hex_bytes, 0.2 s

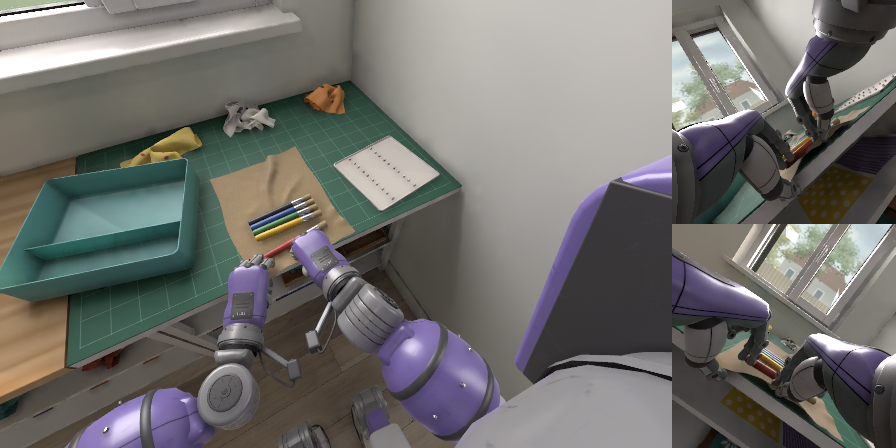R -71 475 239, -29 85 44, -47 -53 71, 0, tips 15 43 125, 25 47 124, 6 50 127, -10 43 55. L -138 477 209, -4 71 70, 4 70 -71, 25, tips 15 -12 124, 23 -55 125, 6 -50 125, -10 -41 66. Base. Head -23 56. Camera 498, 0 83 55, 100 0 0

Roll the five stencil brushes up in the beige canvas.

800800800800800800FEA800800800800800800800800800800800800800800800800800800C668077BF80180080F800800800800800800800800800800800800
